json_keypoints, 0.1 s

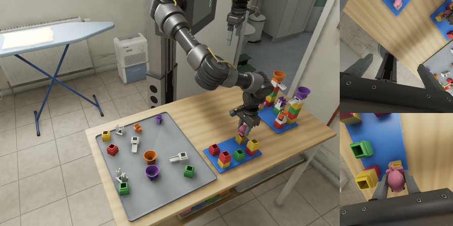R 530 -267 95, 0 -1 -100, -86 51 0, 37. L 318 -11 411, 0 0 -100, 0 -100 0, 110. Base. Camera 656 -1144 953, -39 62 -68, 85 53 1
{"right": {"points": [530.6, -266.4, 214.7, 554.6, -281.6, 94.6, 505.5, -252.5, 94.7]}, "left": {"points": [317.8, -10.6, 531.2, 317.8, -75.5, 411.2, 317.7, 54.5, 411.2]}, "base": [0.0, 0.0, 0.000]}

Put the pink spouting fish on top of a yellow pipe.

{"right": {"points": [530.6, -267.5, 214.1, 551.9, -280.3, 94.2, 510.2, -255.0, 94.0]}, "left": {"points": [316.8, -11.7, 531.5, 316.9, -76.6, 411.5, 316.8, 53.4, 411.6]}, "base": [0.1, 0.0, 0.000]}
